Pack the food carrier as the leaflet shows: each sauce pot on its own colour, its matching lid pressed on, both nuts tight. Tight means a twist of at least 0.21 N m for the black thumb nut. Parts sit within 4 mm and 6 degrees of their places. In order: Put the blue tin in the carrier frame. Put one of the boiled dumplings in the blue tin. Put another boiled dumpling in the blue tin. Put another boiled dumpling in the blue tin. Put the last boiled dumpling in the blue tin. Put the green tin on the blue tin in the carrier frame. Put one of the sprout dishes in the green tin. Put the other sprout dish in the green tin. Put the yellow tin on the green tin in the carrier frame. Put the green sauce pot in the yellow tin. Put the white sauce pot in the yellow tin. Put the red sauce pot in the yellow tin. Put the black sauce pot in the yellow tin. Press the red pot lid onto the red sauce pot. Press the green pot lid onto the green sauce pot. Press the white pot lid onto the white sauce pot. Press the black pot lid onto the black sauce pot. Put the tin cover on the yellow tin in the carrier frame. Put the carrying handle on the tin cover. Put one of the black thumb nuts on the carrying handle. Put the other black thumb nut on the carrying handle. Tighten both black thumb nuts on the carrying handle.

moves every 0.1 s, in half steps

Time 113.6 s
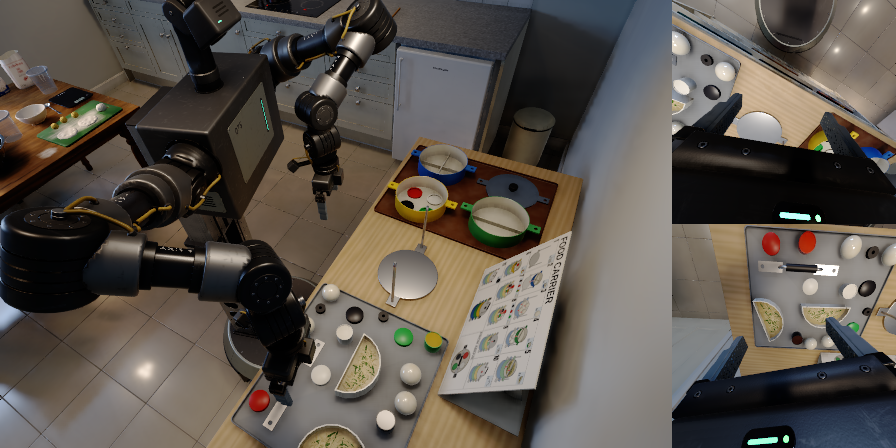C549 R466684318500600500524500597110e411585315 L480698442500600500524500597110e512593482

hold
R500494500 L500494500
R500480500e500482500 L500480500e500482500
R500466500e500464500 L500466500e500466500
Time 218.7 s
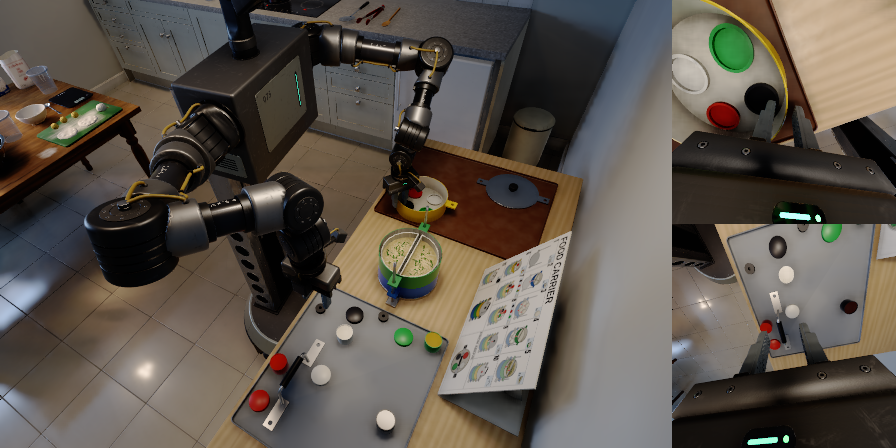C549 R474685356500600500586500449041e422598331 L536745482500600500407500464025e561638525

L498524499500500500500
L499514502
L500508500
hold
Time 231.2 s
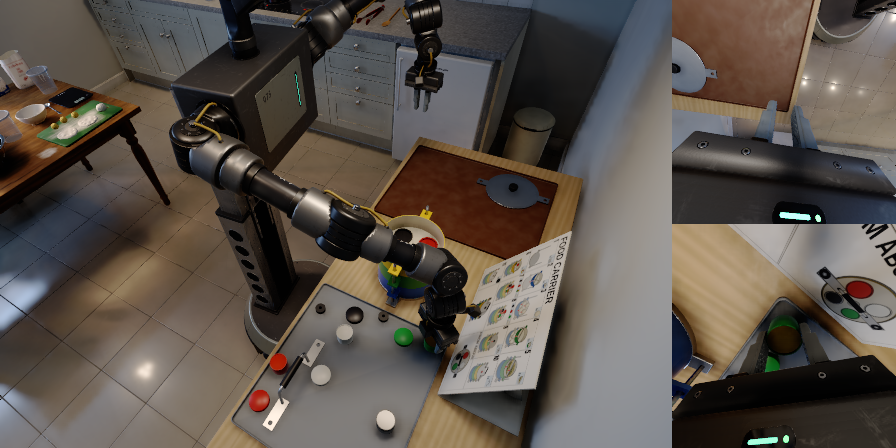C549 R545749358500600500535500406042e492650375 L558685535500600500417500556022e542595590

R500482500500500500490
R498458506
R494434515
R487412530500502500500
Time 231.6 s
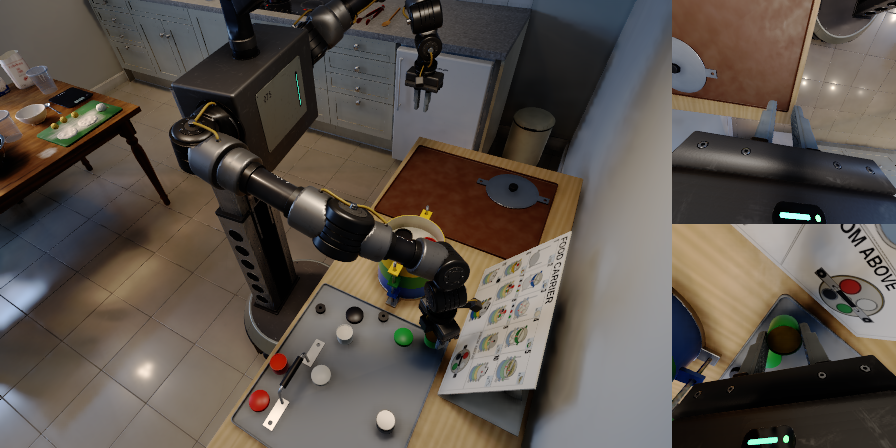C549 R545742360500600500535500406043e490643370 L558685535500600500417500556022e542595590

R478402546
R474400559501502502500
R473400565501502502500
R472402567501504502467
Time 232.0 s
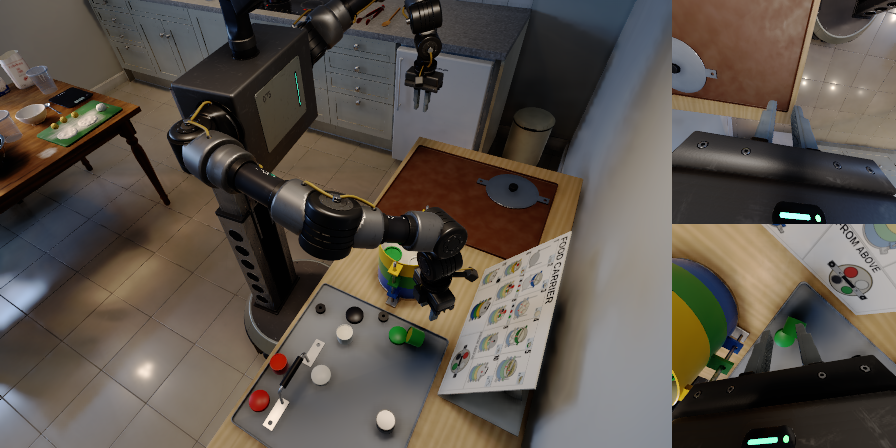C549 R541725368501600499534499406032e485628361 L557685535500600500417500556022e542595590

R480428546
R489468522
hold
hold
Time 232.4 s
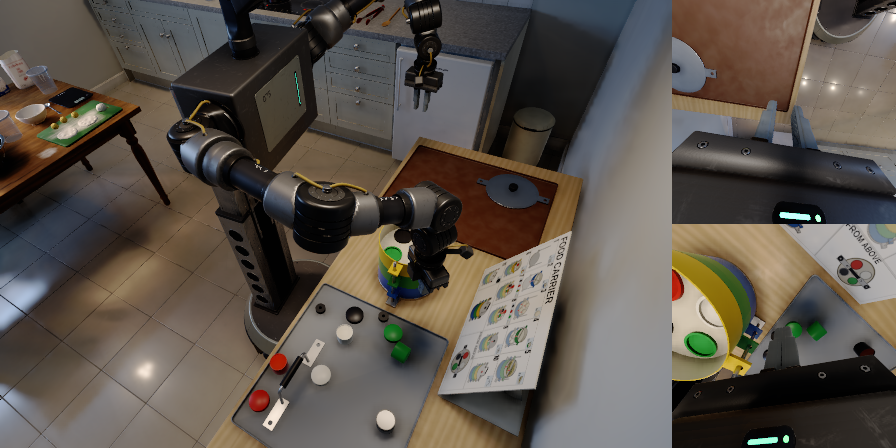C549 R538713376500600500533500406000e484622359 L557685535500600500417500556022e542595590

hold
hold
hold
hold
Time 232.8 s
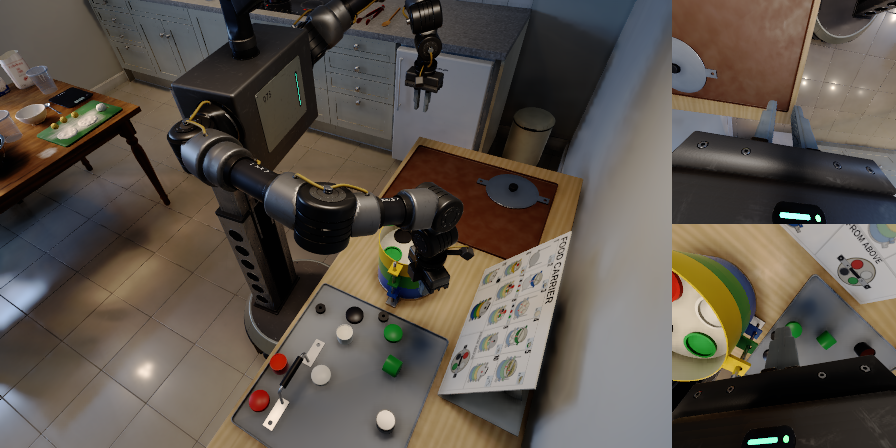C549 R538714376500600500533500406000e484622359 L558685535500600500417500556022e542595590

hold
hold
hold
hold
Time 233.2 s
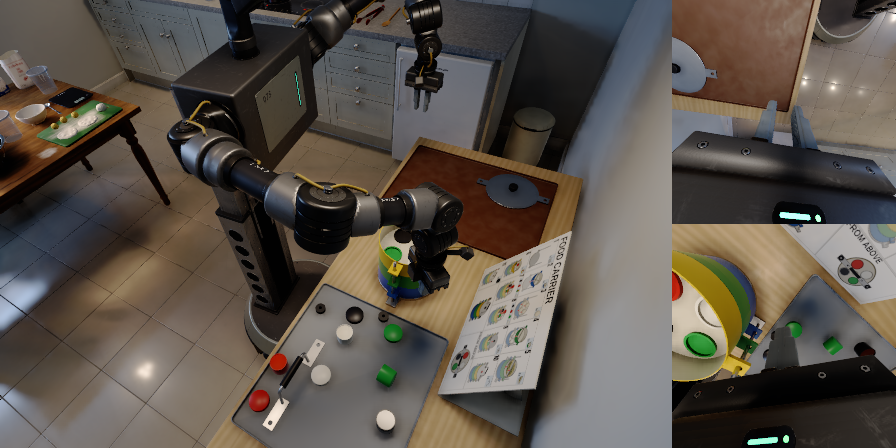C549 R538714376500600500533500406000e484622359 L558685535500600500417500556022e542595590

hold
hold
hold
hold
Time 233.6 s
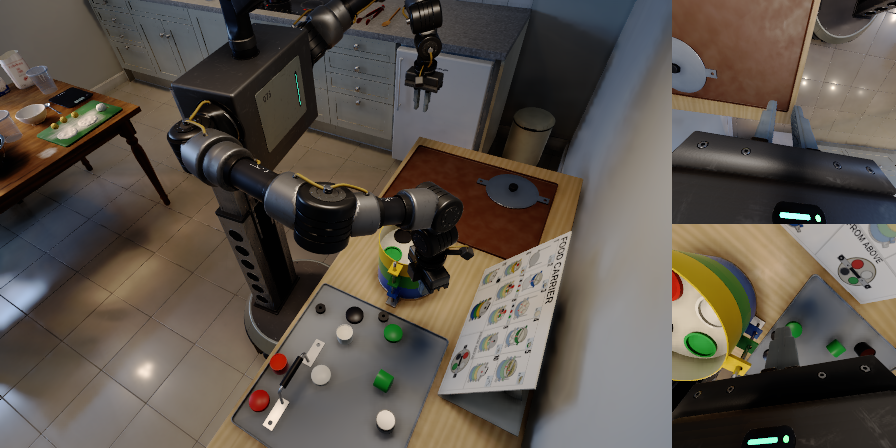C549 R538714376500600500533500406000e484622359 L558685535500600500417500556022e542595590

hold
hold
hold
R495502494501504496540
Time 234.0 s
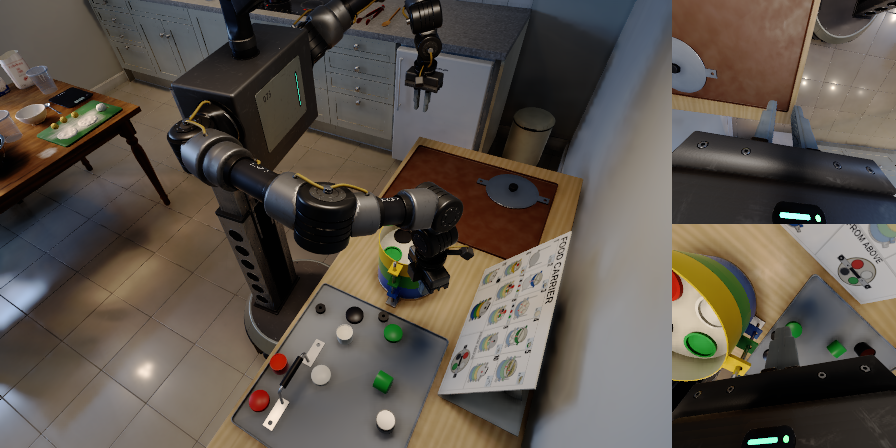C549 R538714376500600500533500405000e484622359 L558685535500600500417500556022e542595590

R489508488502508492540
R480518477504516487540
R471524471506522481540
R465528463505528476540
